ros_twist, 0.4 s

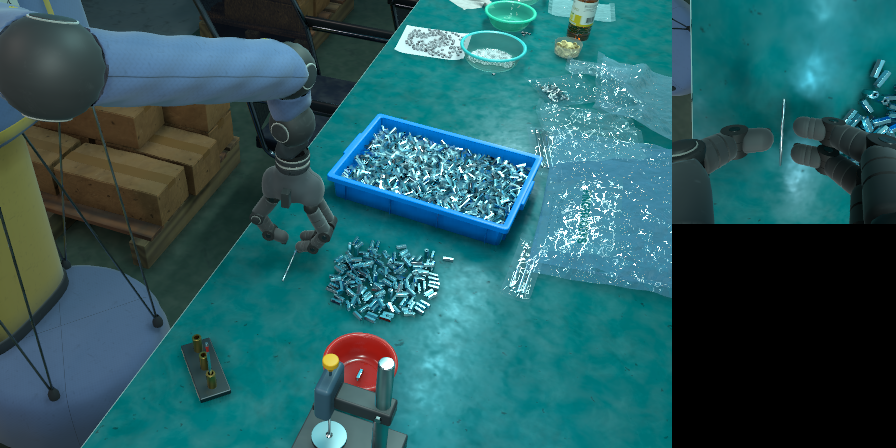R 721 -62 38, -1 0 -100, 99 13 -1, 18, tips 0 -22 158, 15 18 160, -15 18 160. Camera 1170 -1036 978, -27 72 -64, 93 37 2

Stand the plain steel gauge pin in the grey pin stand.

twist: {linear: {x: 0.003, y: 0.003, z: 0.000}, angular: {x: 0.00, y: 0.00, z: 0.00}}
gripper: {position: 0.018}
thumb: {thumb_x: 0.000, thumb_y: 0.000, thumb_z: 0.000}
index: {index_x: 0.000, index_y: 0.004, index_z: 0.000}
middle: {middle_x: 0.000, middle_y: 0.004, middle_z: 0.000}
